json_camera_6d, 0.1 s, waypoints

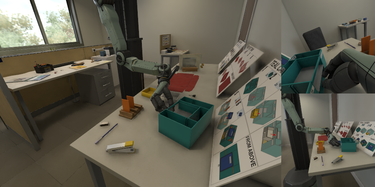R 138 82 603, 42 84 -35, -87 25 -42, 4, tips 19 45 149, 31 67 150, 8 68 150, -13 48 80. Base. Camera 1154, -7 -91 -41
{"arm": {"position": [0.138, 0.082, 0.603], "rotation": [0.263, -0.481, -0.836, -0.871, 0.254, -0.421], "gripper": 0.004, "thumb": [0.019, 0.045, 0.149], "index": [0.031, 0.067, 0.150], "middle": [0.008, 0.068, 0.150], "ring": [-0.013, 0.048, 0.080]}, "base": [0.000, 0.000, 0.000]}

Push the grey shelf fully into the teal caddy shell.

{"arm": {"position": [0.142, 0.084, 0.600], "rotation": [0.264, -0.479, -0.837, -0.870, 0.256, -0.421], "gripper": 0.004, "thumb": [0.019, 0.045, 0.149], "index": [0.030, 0.068, 0.150], "middle": [0.008, 0.068, 0.151], "ring": [-0.013, 0.048, 0.080]}, "base": [0.000, 0.000, -0.001]}
